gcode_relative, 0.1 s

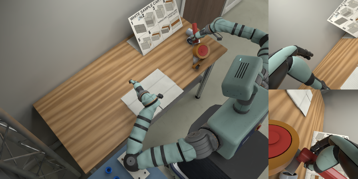R 569 -395 149, 38 -19 -90, 46 89 1, 16, tips 12 23 105, 20 52 105, 3 52 106. L 517 202 246, 41 -7 -91, -89 16 -42, 81, tips 13 10 103, 18 -89 104, 3 -89 105. Base. Camera 6 628 1419, 38 -31 -87, -68 -74 -4

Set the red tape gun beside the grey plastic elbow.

T1 G91 G1 X-1.2 Y-7.1 Z-4.9 A1.5 B1.8 C-2.6 S1.0
